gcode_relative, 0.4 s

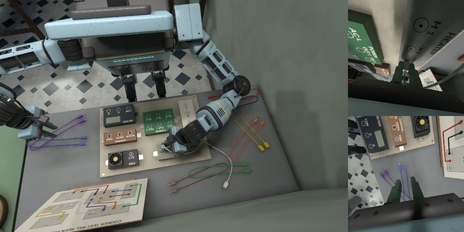R 400 -358 224, 0 18 -98, 100 0 1, 25. L 491 77 69, 0 -62 -79, 100 0 0, 16. Base. Camera 719 82 932, -40 7 -91, 16 99 0

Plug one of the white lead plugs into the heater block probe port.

T2 G91 G1 X0.2 Y-0.8 Z-7.8 A0.5 B0.1 C0.0 S0.0
